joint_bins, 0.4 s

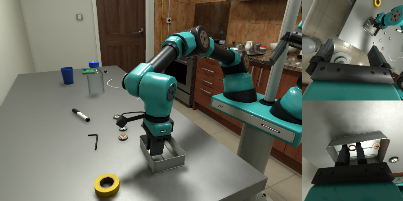R joints -18 71 45 158 -69 38, 768 88 39, 6 -1 -100, -20 -98 0, 21. L joints -8 0 126 -40 25 -129, 525 303 303, 57 -9 -82, 22 -94 26, 94. Camera 1044 505 407, -49 -78 -39, -85 53 1

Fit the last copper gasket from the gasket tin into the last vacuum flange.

131 94 170 123 165 131 52 128 128 128 128 128 128 255
